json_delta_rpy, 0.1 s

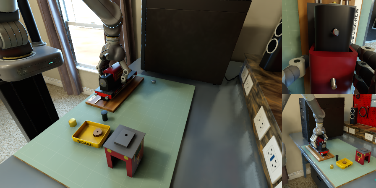R 466 229 105, -4 -1 -100, -99 -15 4, 74, tips 0 -50 175, 30 47 178, 0 47 178, -30 47 178. Base. Camera 938 -273 456, -44 71 -55, 84 54 2

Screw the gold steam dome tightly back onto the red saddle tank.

{"arm": {"position": {"x": 0.0, "y": 0.1, "z": 2.4}, "grip": 0.49}}
